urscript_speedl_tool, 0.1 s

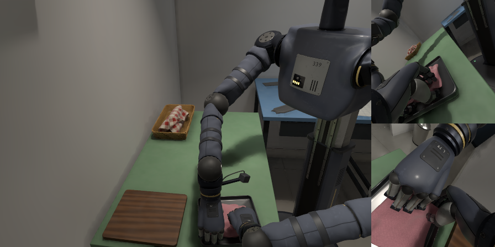R 61 685 538, 0 95 30, 0 30 -95, 22, tips 15 28 125, 21 66 126, 4 64 124, -13 66 121, -27 68 109. L 155 685 538, 0 95 31, 1 31 -95, 22, tips 15 -28 124, 21 -65 125, 4 -66 125, -13 -66 121, -27 -67 109. Camera 711, -2 48 88, 100 5 0

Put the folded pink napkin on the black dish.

speedl(in_tool([-0.004, -0.045, -0.109, 0.00, 0.00, 0.00]), a=5) # right
rq_move(191) # right
set_thumb([0.000, 0.000, 0.000]) # right
set_index([0.000, 0.000, 0.000]) # right
set_middle([0.000, 0.000, 0.000]) # right
set_ring([0.000, 0.000, 0.000]) # right
set_little([0.000, 0.000, 0.000]) # right
speedl(in_tool([0.001, -0.032, -0.113, 0.00, 0.00, 0.00]), a=5) # left
rq_move(192) # left
set_thumb([0.000, 0.000, 0.000]) # left
set_index([0.000, 0.000, 0.000]) # left
set_middle([0.000, 0.000, 0.000]) # left
set_ring([0.000, 0.000, 0.000]) # left
set_little([0.000, 0.000, 0.000]) # left
